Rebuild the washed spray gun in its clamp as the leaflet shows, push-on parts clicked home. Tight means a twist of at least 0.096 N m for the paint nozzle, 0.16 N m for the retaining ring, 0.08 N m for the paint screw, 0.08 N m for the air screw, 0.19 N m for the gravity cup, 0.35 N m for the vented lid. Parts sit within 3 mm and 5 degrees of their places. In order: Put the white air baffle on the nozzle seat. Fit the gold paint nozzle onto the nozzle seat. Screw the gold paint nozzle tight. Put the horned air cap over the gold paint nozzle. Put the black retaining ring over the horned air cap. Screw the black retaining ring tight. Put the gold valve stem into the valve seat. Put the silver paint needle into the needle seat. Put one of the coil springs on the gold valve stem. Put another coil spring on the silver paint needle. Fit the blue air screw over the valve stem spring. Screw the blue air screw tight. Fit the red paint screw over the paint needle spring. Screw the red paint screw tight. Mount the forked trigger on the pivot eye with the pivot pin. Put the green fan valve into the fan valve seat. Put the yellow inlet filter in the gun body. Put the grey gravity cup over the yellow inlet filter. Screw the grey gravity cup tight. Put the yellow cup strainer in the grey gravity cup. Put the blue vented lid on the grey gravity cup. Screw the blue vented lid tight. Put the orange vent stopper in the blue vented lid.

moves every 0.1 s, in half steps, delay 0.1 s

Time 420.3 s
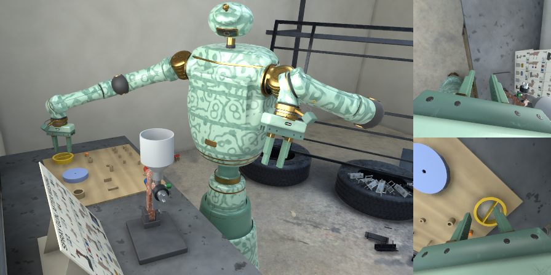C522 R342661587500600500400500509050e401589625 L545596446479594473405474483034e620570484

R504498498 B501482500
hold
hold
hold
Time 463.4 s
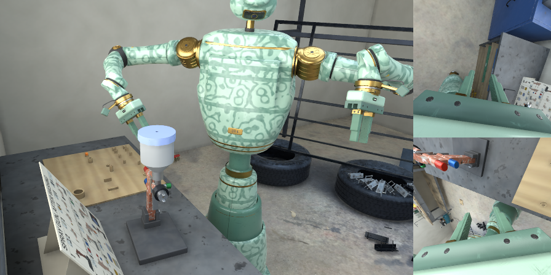C522 R447617529552582476433556549050e408550613 L607581455489594467416473452034e666551516

R431542575493488513500
R431540575493488513500
R431538575494488514500
R431536575494488514500e512468527
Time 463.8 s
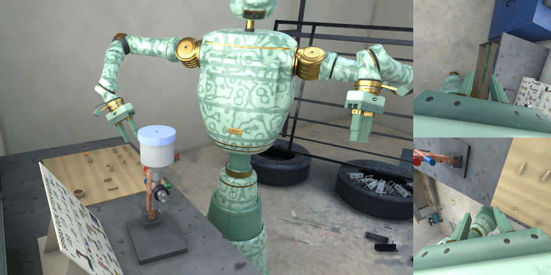C522 R432626545546585475425552540050e411539621 L607581455489594467416473452034e666551516

R432536577494486514500e513478529
R432534577497486515500
R432532577498486517500
R429532579498486517500
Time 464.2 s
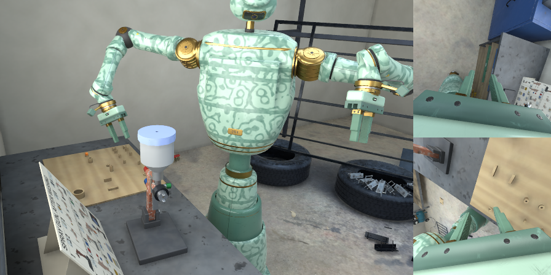C522 R417634562539589476416545530050e413535626 L607581455489594467416473452034e665552516

R429532579500486516500
R428532577502486517500
R427530575502486517500
R427530575503486519500
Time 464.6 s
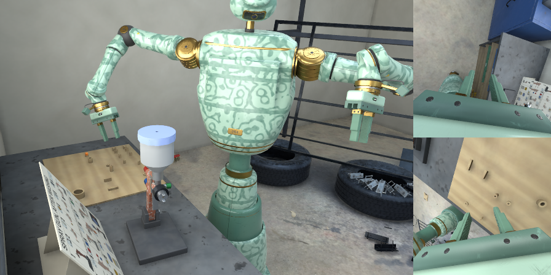C522 R401641579531593479408535520050e414535628 L607581455489594467416473452034e665552516

R426532573504486520500
R422532571507484521500
R418534568509484520500
R417540562511484521500
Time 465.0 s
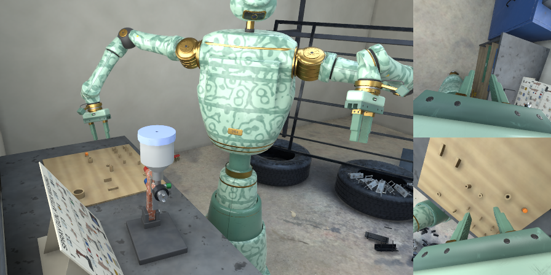C522 R384648595519597485403521510050e413539627 L607581455489594467416473452034e665552516

R415546554515484524500
R414556539518484525500
R420560524517486523500
R454540511510492515500
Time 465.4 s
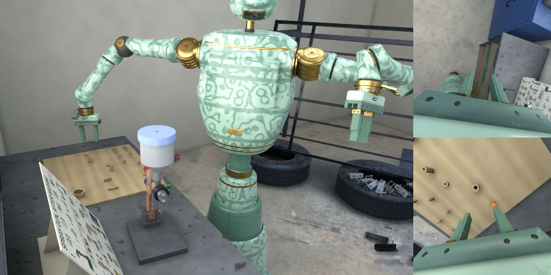C522 R366659606505600497400505499050e410551619 L607581455489594467416473452034e665552516

R485516501
hold
hold
hold
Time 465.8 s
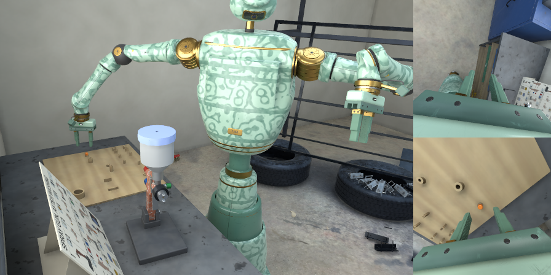C522 R362662607500600500400500497050e410553617 L607581455489594467416473452034e665552516

hold
hold
R499500498
hold
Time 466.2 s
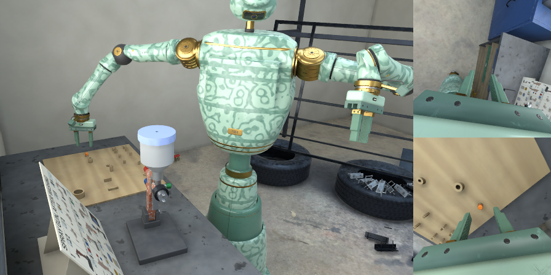C522 R362662607500600500400500497050e410554617 L607581455489594467416473452034e665552516

hold
R500500500
hold
R504514503502500499478
R509540504
